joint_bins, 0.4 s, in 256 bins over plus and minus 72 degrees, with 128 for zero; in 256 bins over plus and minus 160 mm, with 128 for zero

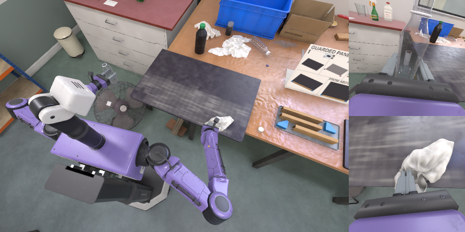R joints 85 120 67 134 36 32 30, 397 -453 856, 71 -2 -70, -2 -100 0, 3. L joints 85 85 69 124 -49 31 114, 567 283 963, 94 -31 -14, -31 -95 0, 50. Torso joints 719. Base. Camera -50 -372 1823, 42 15 -90, 27 -96 -4

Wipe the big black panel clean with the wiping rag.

134 108 121 136 115 137 133 0 128 128 128 128 128 128 128 119 128 128 128 128
